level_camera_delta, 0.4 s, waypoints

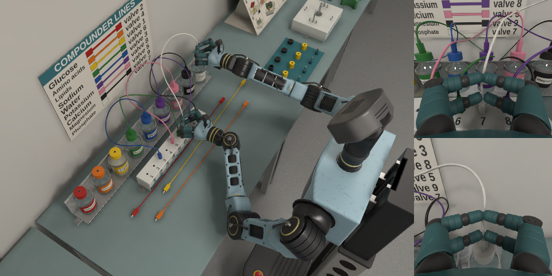R -39 1096 1175, -85 5 53, 53 2 85, 0, tips 19 -6 109, 19 7 109, -19 9 108, -19 -8 109. L -90 1175 877, -85 4 53, 53 2 85, 0, tips 19 6 109, 19 -7 109, -19 -8 109, -19 8 108. Base. Camera 1281, 1 83 56, 100 -1 0

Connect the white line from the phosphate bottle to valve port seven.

R499498501500500500500t500504497i500493495m500494496r500507495 L498499501500500501500t500495496i500508494m500509494r500491493 B500500500
